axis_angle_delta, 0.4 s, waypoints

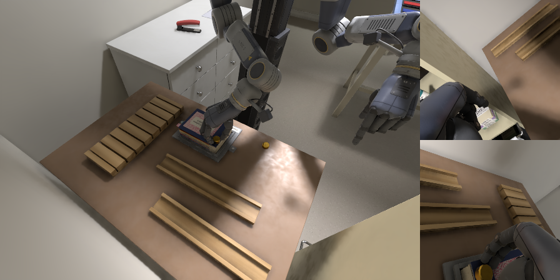R 423 152 72, 4 -3 -100, 79 -61 4, 22, tips 15 26 125, 24 63 125, 6 63 125, -11 43 56, -22 42 51. L 231 471 190, 0 -1 -100, -99 -11 0, 63, tips 15 7 124, 15 -99 126, 6 -44 74, -10 -40 66, -21 -39 59. Base. Camera 742 383 571, -48 -38 -79, -64 77 1

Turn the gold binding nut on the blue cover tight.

right position: -0.2 0.0 -0.1; rotation: 0.01 0.01 1.00 49.4; gripper: 2.7; thumb: 0.1 -0.1 -0.1; index: 0.0 0.3 0.0; middle: 0.0 0.5 0.0; ring: 0.0 -0.2 0.2; little: 0.0 -0.1 0.1
left position: -0.1 -0.1 0.0; rotation: 0.14 -0.99 0.06 0.1; gripper: 6.3; thumb: 0.0 0.0 0.0; index: 0.0 -0.1 0.0; middle: 0.0 0.0 0.0; ring: 0.0 -0.1 0.0; little: 0.0 0.0 0.0
